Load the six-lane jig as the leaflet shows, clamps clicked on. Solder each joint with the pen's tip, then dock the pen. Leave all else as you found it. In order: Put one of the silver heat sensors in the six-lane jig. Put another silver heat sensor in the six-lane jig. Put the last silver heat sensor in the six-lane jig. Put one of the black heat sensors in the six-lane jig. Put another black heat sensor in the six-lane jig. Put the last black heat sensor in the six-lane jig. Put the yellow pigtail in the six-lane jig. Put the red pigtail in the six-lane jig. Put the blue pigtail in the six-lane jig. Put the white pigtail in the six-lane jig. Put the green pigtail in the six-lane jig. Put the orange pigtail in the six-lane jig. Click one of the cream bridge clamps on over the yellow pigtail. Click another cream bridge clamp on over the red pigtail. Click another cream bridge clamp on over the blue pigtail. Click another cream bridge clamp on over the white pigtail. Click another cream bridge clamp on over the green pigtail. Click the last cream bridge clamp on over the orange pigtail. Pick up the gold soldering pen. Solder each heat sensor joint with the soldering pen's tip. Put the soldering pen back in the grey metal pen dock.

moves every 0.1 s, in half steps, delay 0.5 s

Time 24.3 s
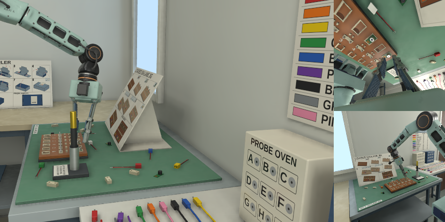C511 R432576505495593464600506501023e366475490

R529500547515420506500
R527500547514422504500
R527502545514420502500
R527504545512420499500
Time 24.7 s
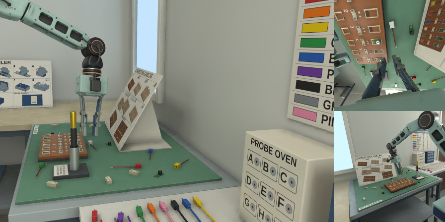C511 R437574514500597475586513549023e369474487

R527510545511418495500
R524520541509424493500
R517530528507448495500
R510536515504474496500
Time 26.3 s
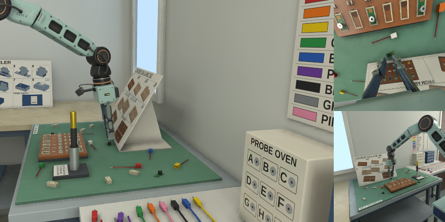C511 R450582536512599506456500590023e379477481

hold
hold
R500500500500500500484
hold
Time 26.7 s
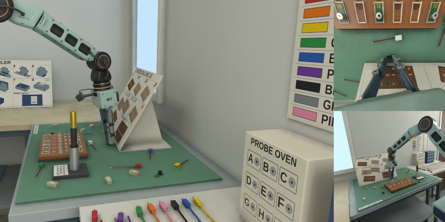C511 R450586536511599508445500584023e381478480

hold
hold
hold
hold
R498494500500496500500
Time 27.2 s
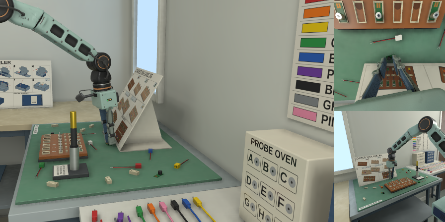C511 R450586536511599508445500584023e381478480

R496470500500482500490
R490444501498464502500
R465442506496440504500
R441456510496420504500
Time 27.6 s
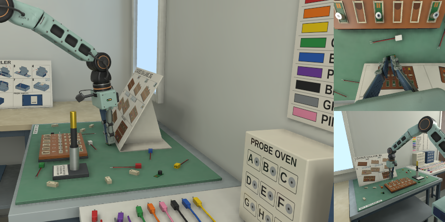C511 R450586536511599508445500584010e381478480

R424476512498412502500
R418488513500410502500
R416500515502408502500
R420506513504412502500
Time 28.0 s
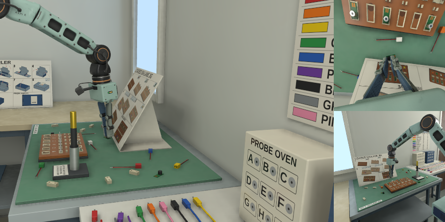C511 R448578536509599509430500571010e380476477

R434516511504436502500
R451524509502458502500
R473526505500478500500
R492520501
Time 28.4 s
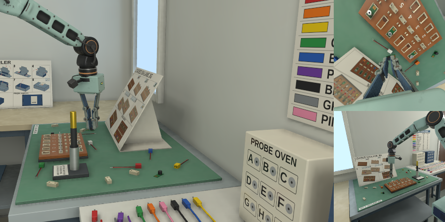C511 R431574539501599512401500511010e375472471

R498510500
R500504500
hold
hold
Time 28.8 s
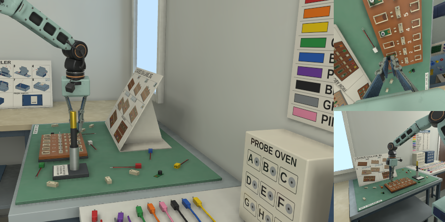C511 R418577540495599513405500468010e372470469

R500502500
R500506500502502502500
R500506500
R502506500
hold
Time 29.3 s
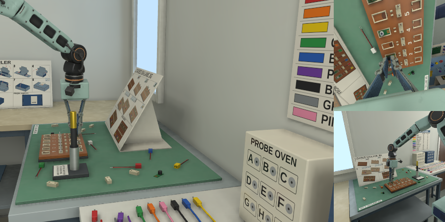C511 R417580541495599513406500467010e373470469

R502504500
hold
hold
R500502500500500500514
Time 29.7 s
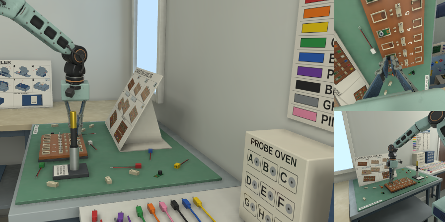C511 R417581540495599514405499468010e374471469

hold
hold
R500500500
hold
hold
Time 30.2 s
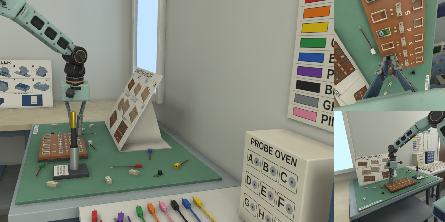C511 R418581541495599514405499468010e374471469

R496486504498506500500
R487464511496520502500
R465458524494540501500
R441472544490562503500
R423488556487574505500
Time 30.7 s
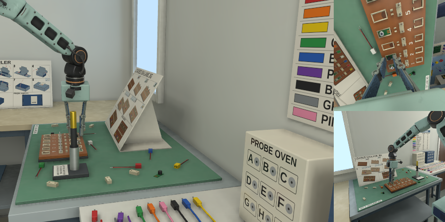C511 R418581541495599514405499468024e374471469

R419498560488578503500
R421506556490576501500
R428516552490572499500
R443528540492558499500
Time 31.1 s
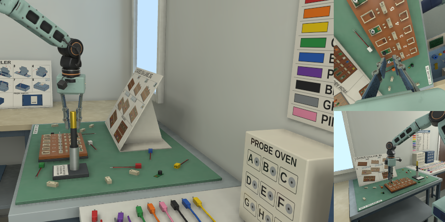C511 R412575544496599511401497490024e370469470

R467536525496532500500
R487530511500512500500
R496516502
hold
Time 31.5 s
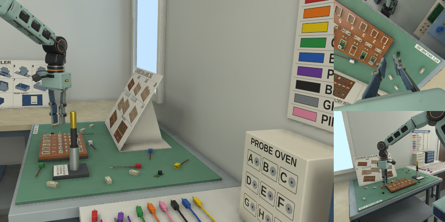C511 R394575557499600503411498546024e363469480

hold
hold
R502510502
R502520502
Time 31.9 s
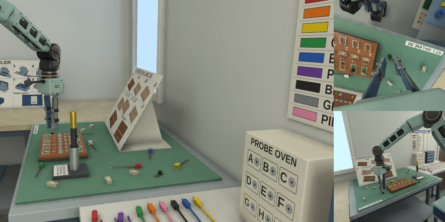C511 R388581561500600499424500565024e362472487

R500524500500500502500
R500522500
R500514500
hold
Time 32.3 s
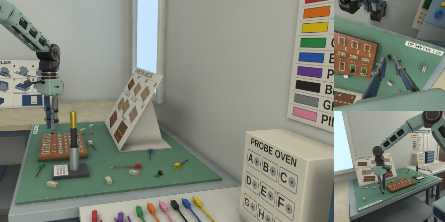C511 R388581561500600500423500564024e362472487

hold
R500500500
R500500500500500500483
hold
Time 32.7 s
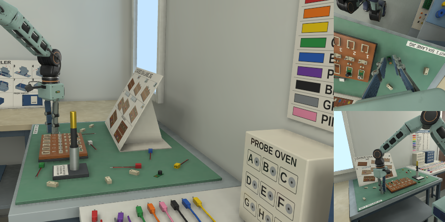C511 R388586562499600500424499564024e364473489

hold
hold
hold
hold
R500496500500498500500
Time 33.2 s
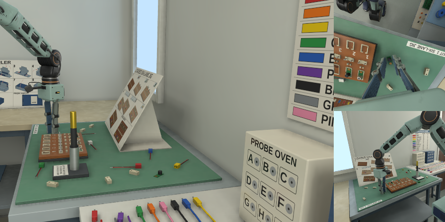C511 R388587561499600500423499564024e364473489

R502476498500486500500
R504454496500468500500
R511450487500444500500
R522458480500424500500
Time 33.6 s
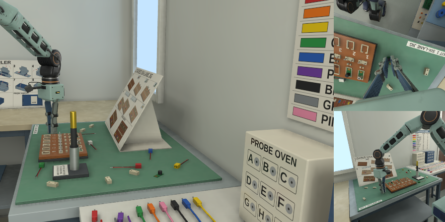C511 R388586561499600500423499564010e364473489

R531470471500414500500
R536480464500412500500
R539490460500412500500
R540496462498414500500
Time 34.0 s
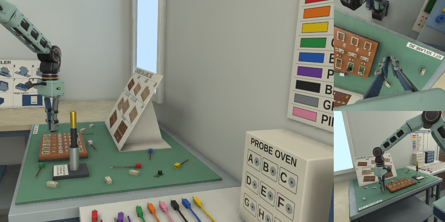C511 R388581561499600500416499555010e363472487

R543500460498412498500
R540500462500414500500
R541500460500412500500
R540500462498412498500e524504468
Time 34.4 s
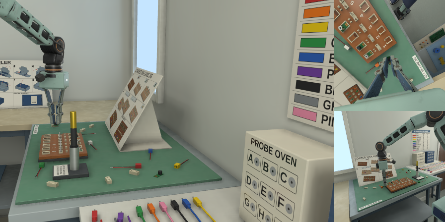C511 R395574555499600501400499495010e365470480

R538502462498412498500e524504468
R541502460500414500500
R541504460500414500500
R538508462498418500500
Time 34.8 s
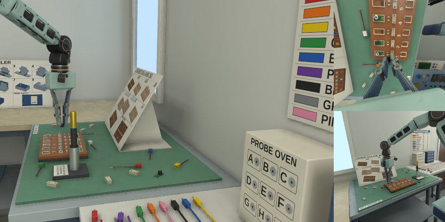C511 R404573547499600500424500435010e369469474

R532518467498436500500
R525526475500458500500
R515524488500480498500
R504518496500494500500
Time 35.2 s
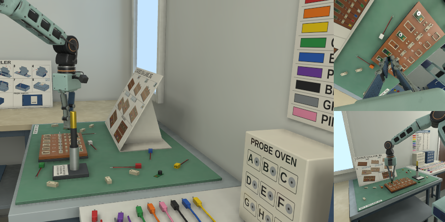C511 R413574538500600500481500402010e374470467

R500510500
hold
hold
R498502500
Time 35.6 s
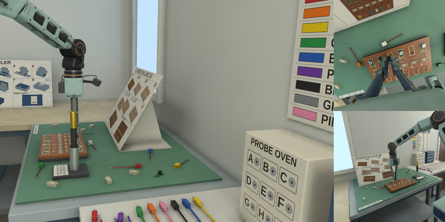C511 R420577531500600500529500404010e379472462

R498504500
R500506500
R500506500
R500504500
R502502500
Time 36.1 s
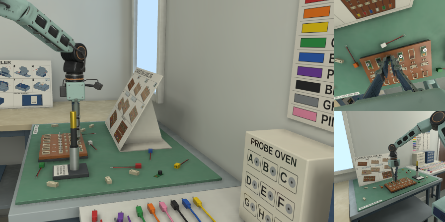C511 R421580531500600500532500405010e380473462

hold
hold
hold
R500500500500500500513
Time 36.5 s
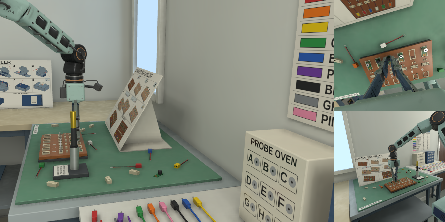C511 R421581531500600500532500405010e380473462

hold
hold
hold
hold
hold
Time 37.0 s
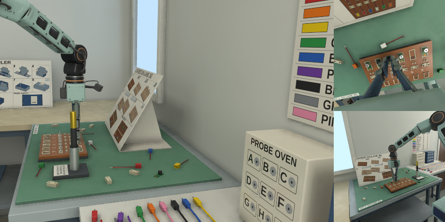C511 R421581531500600500532500405010e381473462

R507488495500508500500
R518462486500522500500
R540456466500544500500
R571472443500568500500
R593490426502584500500
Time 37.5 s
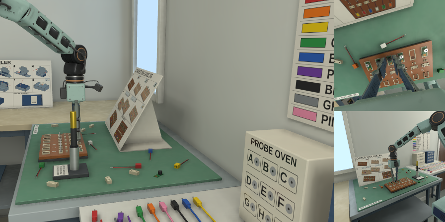C511 R421581531500600500532500405023e381473462

R593498422502586500500
R593500422500586500500
R595500424498588500500
R595500424498586500500
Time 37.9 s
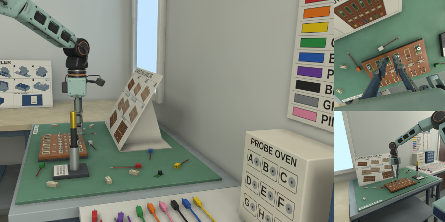C511 R425575527500600500514500401023e378472461

R595500424500586498500
R593502424500584498500
R593502424500586500500
R595502422498586500500
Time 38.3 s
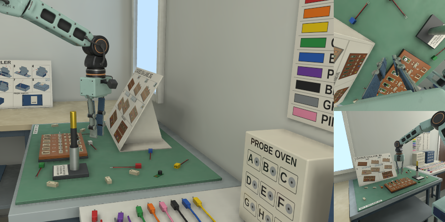C511 R446574511499600501451501413023e382474458

R595502424498586498500
R590506427500584498500
R584514433500578498500
R564526447498560500500
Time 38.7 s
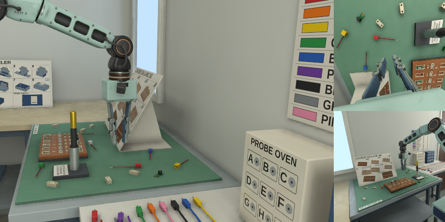C511 R467573494499600501408500461023e391480456

R538538470498534500500
R517534488500514498500
R506516497
hold
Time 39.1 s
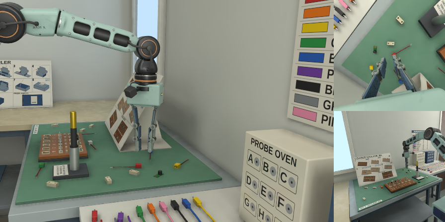C511 R488574478499600501404499526023e404493456

hold
R500510500
R500522502498500500500
R500526502
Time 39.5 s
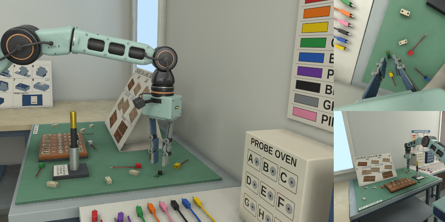C511 R498580470499600501416498554023e412504455

R500522502
R500514500
hold
R500500500
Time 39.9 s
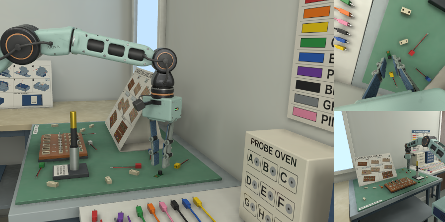C511 R498582470500600501416499554023e412504455

hold
R500500500500500498484
hold
hold
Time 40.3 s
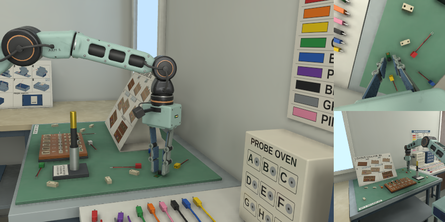C511 R498587470500600500416499555023e412504456

hold
hold
hold
R500494500
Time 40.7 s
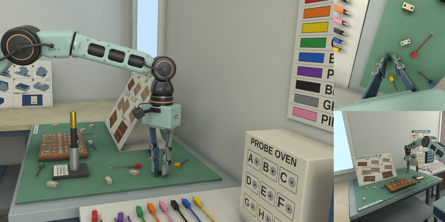C511 R498587470500600500416500555019e412504456

R496468502500504500490
R487442509500508500500
R457438527500516500500
R424454548500524502500
R403472560500526502500
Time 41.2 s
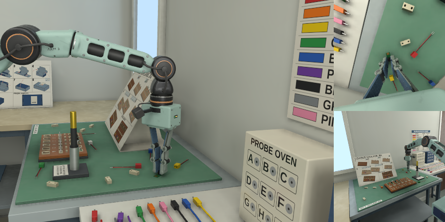C511 R498587470501600500416500555010e412504456

R396490563500526502500
R394498563500528502500
R394500565502528502500
R394500565502526502500
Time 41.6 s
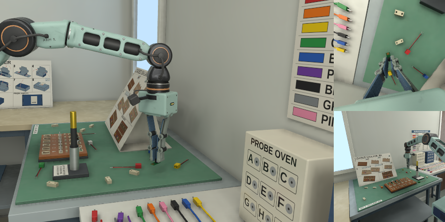C511 R494577473501600501420500560010e407497457

R394500565500526502500
R394500565500528502500
R396500563500528502500
R405504558502524504500
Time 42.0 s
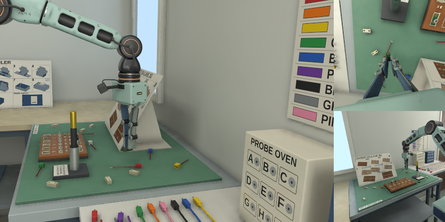C511 R474574484501600500432501574010e390479461

R418510551502520504500
R442520536500514502500
R465526522500508500500
R485524510
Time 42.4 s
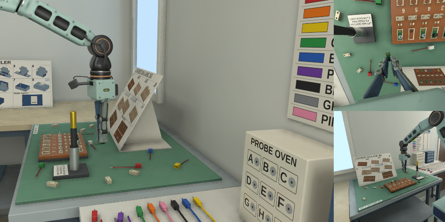C511 R447574500501600500452501588010e374470465

R496518504
R500510500
R500504500
hold
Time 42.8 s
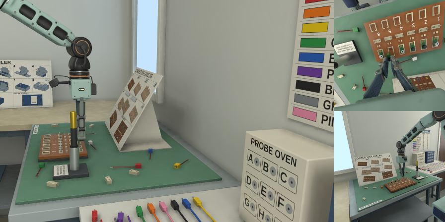C511 R429576511500600500466500594010e365466467

hold
R500502500
R500504500500498502500
R500506500
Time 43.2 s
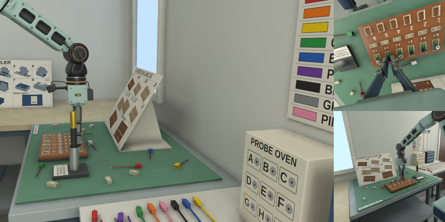C511 R427580512500600500467500594010e365467468

R500506500
R500504500
R502502500
hold
hold
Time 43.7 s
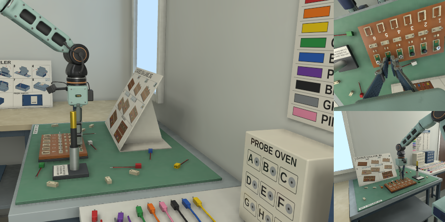C511 R427581512499600500466500594010e366467468

hold
R500500500500500500516
hold
hold
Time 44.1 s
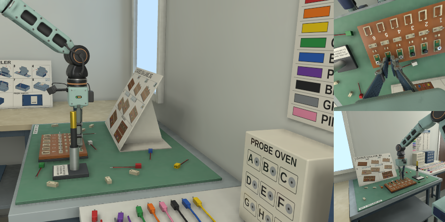C511 R428581512499600500466500594010e366467468

hold
hold
hold
R506486497502498498500
R519462492502494498500
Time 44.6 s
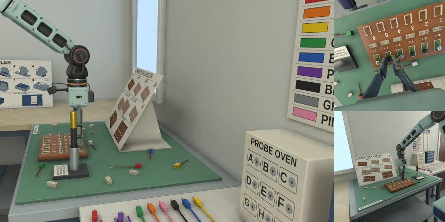C511 R428582512499600500466500594022e367467468

R550454483504486498500
R588470469506476497500
R613488458507472495500
R619498457507472495500
R619500459507470493500
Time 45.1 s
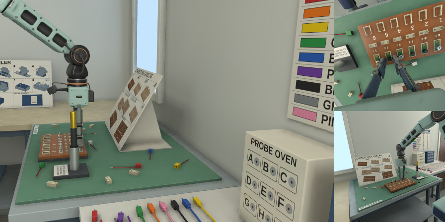C511 R428580512499600501466499594026e366467468

R621500457505470490500
R621500457505470490500
R621500459505472490500
R619500459507472491500
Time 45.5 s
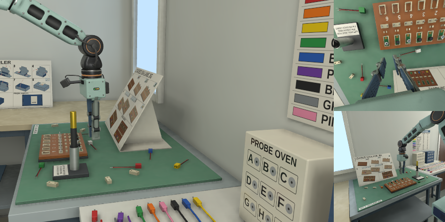C511 R445573506501600505451496587026e373469465

R619500459507472489500
R615506458505472489500
R604514465503474490500
R581526475503482492500
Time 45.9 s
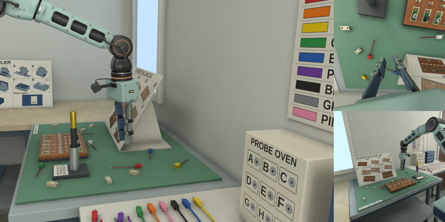C511 R472573497504599510432495573026e390479462

R548540485503490494500
R523534494
R508516499
hold
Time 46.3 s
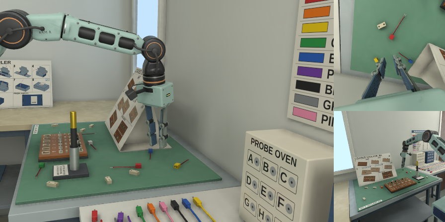C511 R498573488508598517418497557026e407497457

hold
hold
R500510502
R500522502
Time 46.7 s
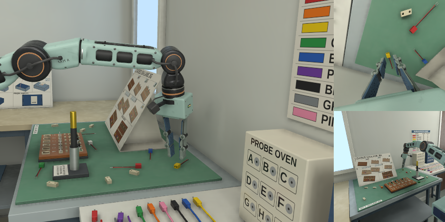C511 R510580484509598519412499548026e417514457

R502526502
R502524500
R500514500
hold
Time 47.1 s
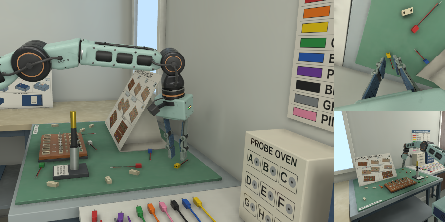C511 R510580484510598519413499549026e417513457

R500498500500500498500
hold
hold
R500502500500500500480
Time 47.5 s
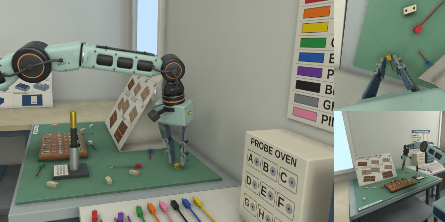C511 R511585485510598519413499549026e417514457

hold
R500500500
hold
hold
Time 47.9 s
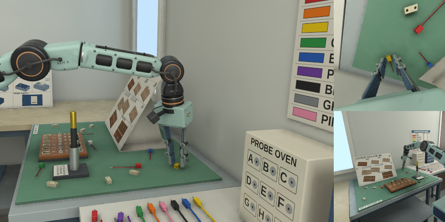C511 R511586485510598519413500549026e417513456

hold
R500494500
R496468500500502500500
R488444501500506500500
